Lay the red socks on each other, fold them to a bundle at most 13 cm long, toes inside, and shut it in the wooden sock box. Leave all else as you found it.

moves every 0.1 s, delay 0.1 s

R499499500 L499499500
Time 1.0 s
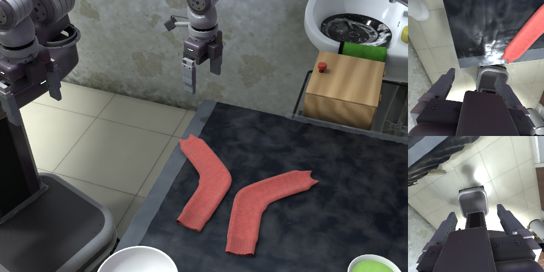C541 R413664460499600500440499420094e356573478 L499688520499600500440500420094e446591540

R499497500 L499497500
R499492500e500492500 L499492500e500493500
R499484500e501484500 L499484500e500484500
R499478501e500478500 L499477500e500478500
R499473501e498477501 L499472500e499476501
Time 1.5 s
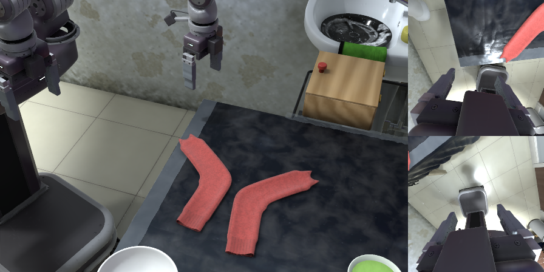C541 R414659460499600500440499420094e356570478 L499683520499600500440500420094e446588540

R499473500e499477500 L499473501e499476501
R499475500e500477500 L499475501e500477500
R499476500e500476500 L499476500e500477500
R499476500e500476500 L499476500e500477500
R499477500e500477500 L499476500e500477500
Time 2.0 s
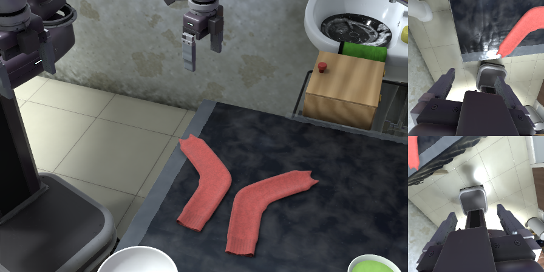C541 R414645460499600500440499420094e355557479 L499670520499600500440499420094e446575541

R499478500e500478500 L499477500e500478500
R499478500e500479500 L499477500e500478500
R499480500e501479500 L499479500e501479499
R499485500e503480499 L499484500e503481499
R499492500
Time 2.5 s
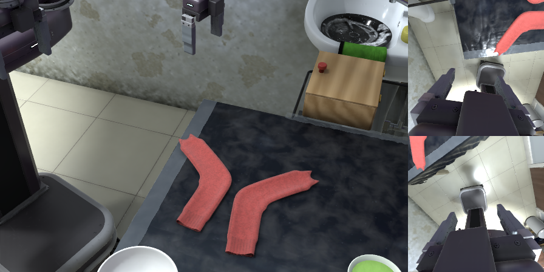C541 R414635460499600500440499420094e356546479 L499659520499600500440500420094e446564541

hold
hold
hold
R498498501
hold
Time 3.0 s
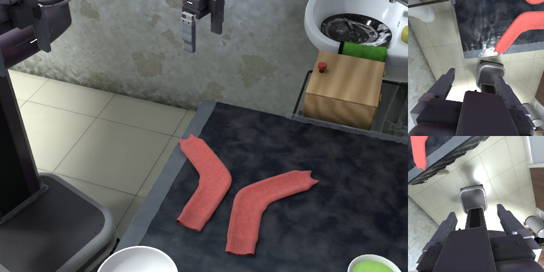C541 R414634460499600500440499420094e356543478 L499658520499600500440499420094e446561540

B504503501
B513509502
B524517503
B534525505
B542531506
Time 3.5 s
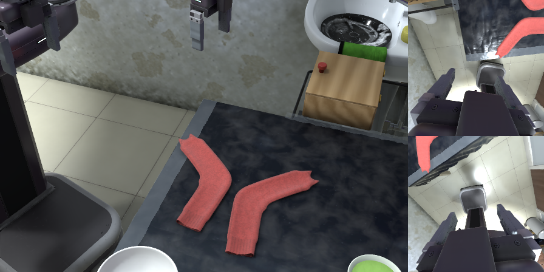C541 R421633461500600500441500420094e362543478 L506657520500600500441500420094e452561541

L503501501 B549535507
B552537508
B553538508
B551537507
B547534507
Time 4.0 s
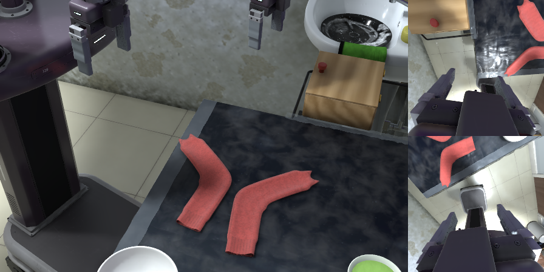C541 R456634462499600500443499418094e395543478 L540658524499600500443499418094e483561543

B540529506
B533524505
B523516503
B511508502
hold
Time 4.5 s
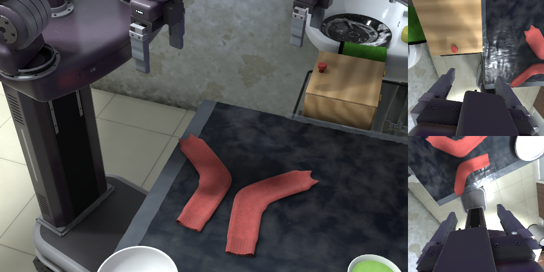C541 R480634464499600500444499417094e419543478 L562658527499600500444499417094e506561545

hold
hold
hold
hold
hold
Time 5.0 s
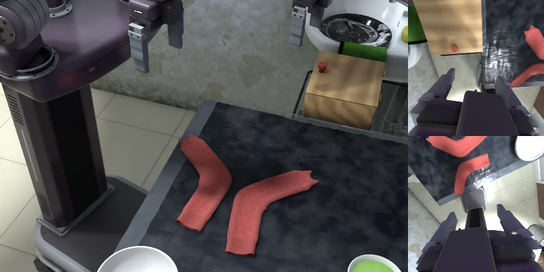C541 R479633463499600500444499417094e421543478 L561658527499600500444499417094e507561545

hold
hold
hold
hold
R501503497500494500497 L493502497500503500497
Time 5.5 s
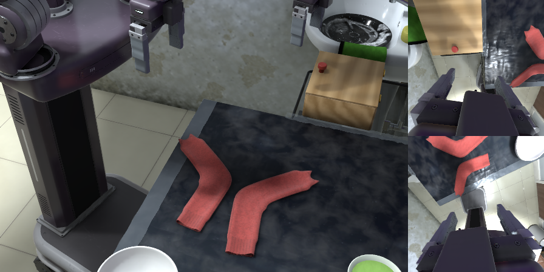C541 R479633464499600500444499417094e421543478 L561658527499600500444500417094e507561545

R501508493500486500489 L485505493500506500489
R502515488499475500500 L475509487500511500500
R504521484499467499490 L466512482500515500490
R506524481498461499500 L461515479500517500500
R507526479498458500491 L458516478500518500491
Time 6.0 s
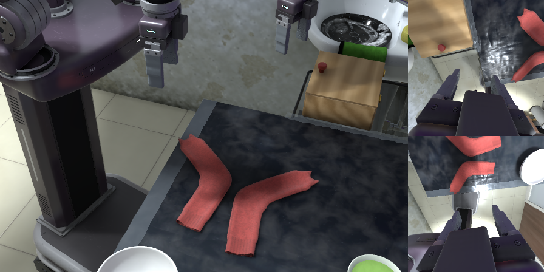C541 R481641458500600499481499402073e426544476 L550663521499600500431500428073e503559542

R507526479498457500500 L457517478500519500500
R506527479498457499491 L457517478499519500491
R506526479498457499500 L457516477499519500500
R507526479498456499491 L457516477499519500491
R507526480498457499500 L457517478500519501500
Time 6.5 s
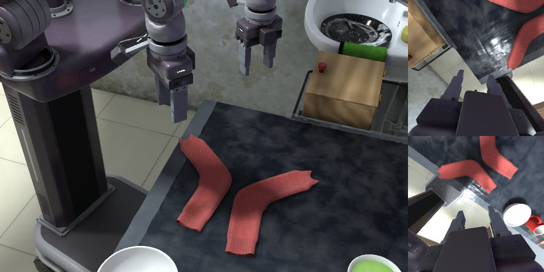C541 R485655447501600497556497417046e437549469 L528672509500600501410500455046e495559535

R507527480498458499494 L458517478500519501494
R507529481498462500500 L460519479499517500500
R506532482498468500500 L463521480499514500500
R505537484498475499500 L467523482499511501500
R505541486499482499500 L469526484499508501500
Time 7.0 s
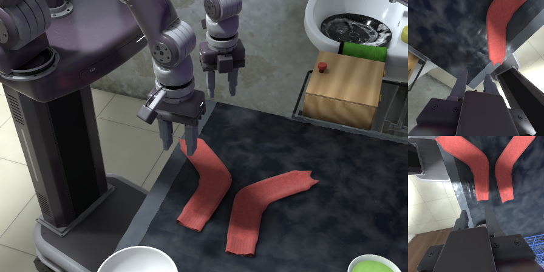C541 R489671437503600497595497470040e448558460 L508682498501600501401501484040e489562525

R505543487499486499500 L471528485499506501500
R505542487499487499500 L473528486499505501500
R504542488499488499500 L474527487499505500500
R504539489499489499500 L475525488500505500500
R502529492499492499500 L481519491500504500500
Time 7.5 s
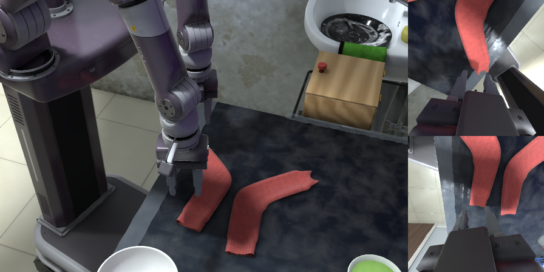C541 R492694430504600498600496495040e460574450 L494697491500600501400500495040e485572512

R501519495499495500500 L487513494
R501508498 L494506497
L498501499499500501500
R500499501499500499500
R500499501 L499499501
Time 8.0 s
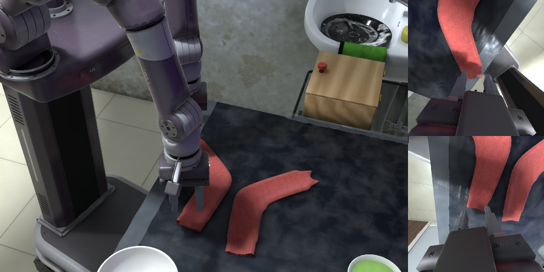C541 R492701428504600498600496502040e463581447 L490701488500600500400500498040e482577507

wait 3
R500498501 L500499501
hold
hold
R499499501
hold
hold
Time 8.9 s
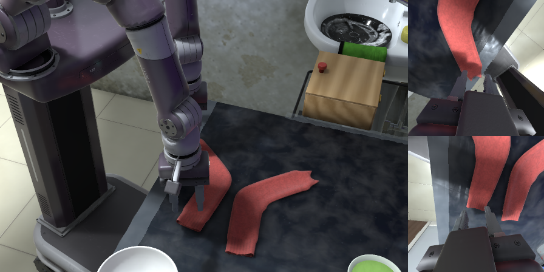C541 R492701428505600497600495502040e463581447 L490701488500600500400500498040e482577507

R501507502 L501508503
R503523504 L503524506
R503531504 L504532507
R502527502 L504528504500501499500
R500516502500500500500 L501517502
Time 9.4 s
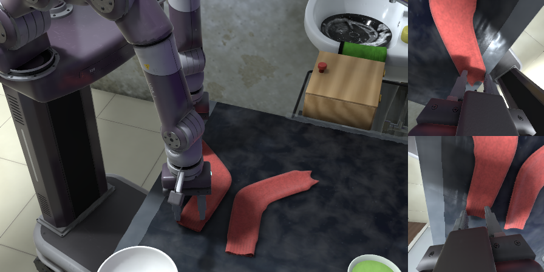C541 R493710429504600497600496502040e467588446 L491711490500600501400500498040e485584504

R499507502 L499507502
R499502501 L499504502
L499502502
hold
hold
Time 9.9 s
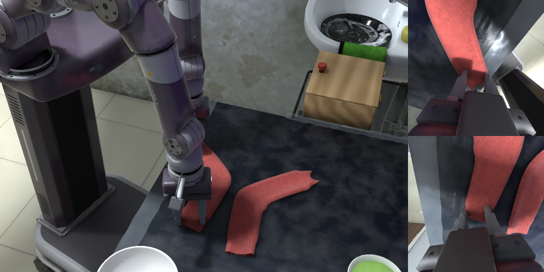C541 R494713429504600497600496502040e468591445 L491713490501600500400501499040e486587502

R500502501500500500490 L500501501500500500490
R502502501 L501501501
R503501501500500499490 L503501501500500500490
R504501501 L504501502500500500490
R505501501500500500490 L505501502500500500490
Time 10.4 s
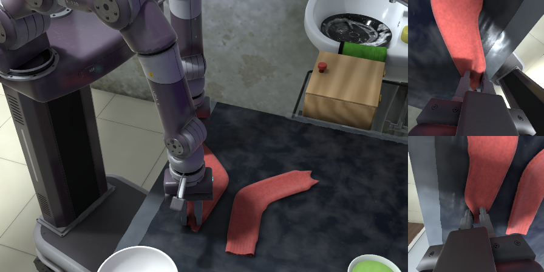C541 R494713429504600497600496502020e468592445 L492713490501600500400501499020e486587503

R505501501500500500500 L505501501500500500490
R505501501500500500495 L505501501500500500491
R505501501500500499495 L505501501500500500495
R504501501 L504501501500500500495
R503501501 L503501501
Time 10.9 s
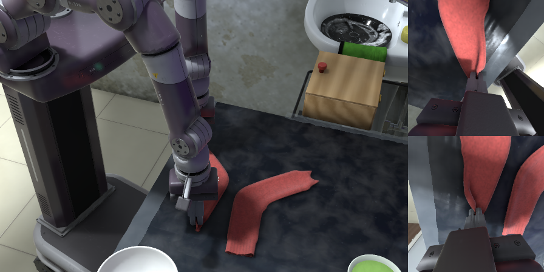C541 R497713429504600497600496502004e469592446 L495713490501600500400501499004e488587503

hold
R500501501500500500490
L500501502500500500490
hold
hold
hold
